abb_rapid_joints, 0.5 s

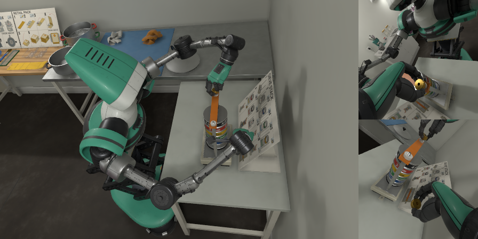R joints 88 25 -40 73 88 -99 -46, 597 -100 242, 1 -1 -100, 3 100 -1, 22, tips 15 27 124, 24 65 126, 6 64 126, -10 43 56, -22 42 51. L joints 117 39 -75 77 135 -109 -76, 490 143 328, 0 -1 -100, 65 76 -1, 23, tips 15 -27 125, 24 -64 125, 7 -65 125, -10 -43 56, -22 -42 51. Torso joints 145. Base. Camera 593 -655 1113, -23 60 -76, 97 17 -16
T_ROB_R: MoveAbsJ [87.7,25.2,-39.8,73.3,88.0,-99.3,-45.8], vmax, fine, tool0;
T_ROB_R: g_MoveTo 22.4;
T_ROB_R: Set_thumb [15.0,27.3,124.2];
T_ROB_R: Set_index [23.9,65.4,125.7];
T_ROB_R: Set_middle [5.8,64.0,125.5];
T_ROB_R: Set_ring [-9.7,43.4,55.6];
T_ROB_R: Set_little [-21.9,41.7,51.1];
T_ROB_L: MoveAbsJ [117.0,39.3,-75.3,77.1,134.6,-108.8,-75.5], vmax, fine, tool0;
T_ROB_L: g_MoveTo 22.6;
T_ROB_L: Set_thumb [15.3,-27.1,124.8];
T_ROB_L: Set_index [24.5,-64.1,125.4];
T_ROB_L: Set_middle [6.6,-65.3,125.5];
T_ROB_L: Set_ring [-10.0,-42.7,55.7];
T_ROB_L: Set_little [-22.0,-41.9,50.9];
Set_torso [145.0];
Set_base [0.0,0.0,0.0];

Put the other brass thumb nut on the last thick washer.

T_ROB_R: MoveAbsJ [105.7,18.4,-52.2,66.0,112.3,-110.6,-59.2], vmax, fine, tool0;
T_ROB_R: g_MoveTo 7.4;
T_ROB_R: Set_thumb [16.3,44.1,119.4];
T_ROB_R: Set_index [22.6,56.7,123.4];
T_ROB_R: Set_middle [6.3,56.1,122.1];
T_ROB_R: Set_ring [-9.8,43.6,55.4];
T_ROB_R: Set_little [-21.6,41.7,51.1];
T_ROB_L: MoveAbsJ [117.3,39.1,-75.3,76.8,134.6,-108.9,-75.4], vmax, fine, tool0;
T_ROB_L: g_MoveTo 7.6;
T_ROB_L: Set_thumb [15.0,-45.1,119.8];
T_ROB_L: Set_index [22.1,-55.5,123.1];
T_ROB_L: Set_middle [6.6,-57.1,121.8];
T_ROB_L: Set_ring [-10.2,-42.3,56.0];
T_ROB_L: Set_little [-21.6,-41.9,50.9];
